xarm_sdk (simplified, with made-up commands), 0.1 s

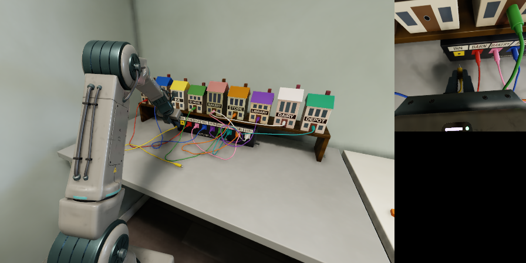R 694 31 66, 58 -13 -80, -23 -97 0, 10. Base. Camera -112 -253 430, 88 19 -43, 21 -98 1
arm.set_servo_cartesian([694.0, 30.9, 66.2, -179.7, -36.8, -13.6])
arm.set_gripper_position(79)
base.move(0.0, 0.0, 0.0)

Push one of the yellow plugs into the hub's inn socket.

arm.set_servo_cartesian([697.8, 29.6, 64.6, -179.7, -37.3, -13.9])
arm.set_gripper_position(2)
